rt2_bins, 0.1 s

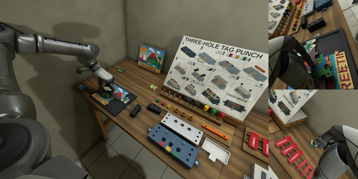R 479 -427 1049, 0 0 -100, 99 14 0, 104, tips 9 -10 133, 25 112 135, 7 113 135, -11 113 131. L 532 439 879, -5 -1 -100, -17 99 0, 21, tips 15 -24 123, 17 -74 124, 7 -48 68, -11 -47 60. Base. Head 28 42. Camera 128 39 1385, 66 35 -67, 47 -88 0

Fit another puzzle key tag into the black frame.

0 128 128 128 128 128 128 0 128 128 128 128 128 128 128 128 128 128 128 128 127 123 129 128 128 99 242 128 128 128 128 128 128 128 128 128 128 128 128 128 128 128 128 128
